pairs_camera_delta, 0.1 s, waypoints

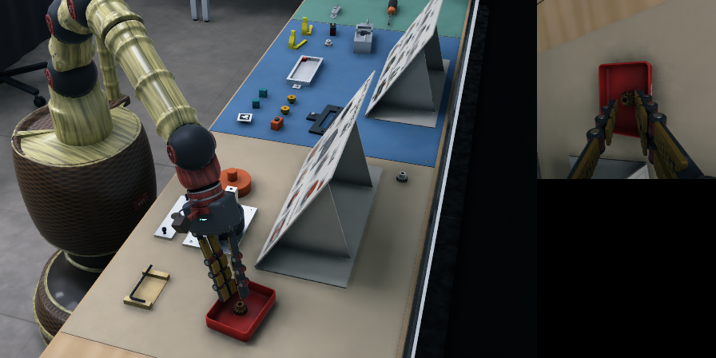R -65 202 1195, 25 93 26, -83 7 55, 26. Base. Camera 933, -2 -80 -60

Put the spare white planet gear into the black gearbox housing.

position x=-4 y=-22 z=-8 rotation rx=+0.6 ry=-0.4 rz=+0.4
